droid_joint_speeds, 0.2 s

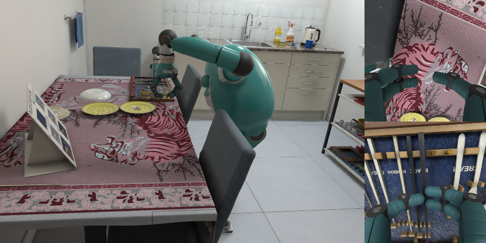R joints 60 99 -59 71 -73 69 75, 439 -637 41, 1 -1 -100, -6 100 -1, 0, tips 0 -10 129, 12 8 131, -12 8 131. L joints 109 113 -69 99 -71 103 34, 401 498 289, 0 0 -100, 94 34 0, 21, tips 0 20 130, 12 -18 130, -12 -18 130. Torso joints 397. Base. Camera 450 1707 690, -9 -92 -38, -100 8 6

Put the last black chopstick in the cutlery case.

[-0.08, 0.03, 0.00, 0.03, 0.07, -0.14, -0.03, 1.00, 0.000, 0.000, 0.000, 0.000, 0.000, 0.000, 0.000, 0.000, 0.000, 0.00, 0.00, 0.00, 0.00, 0.00, 0.00, 0.00, 0.83, 0.000, 0.000, 0.000, 0.000, 0.000, 0.000, 0.000, 0.000, 0.000, 0.000, 0.000, 0.000, 0.00]
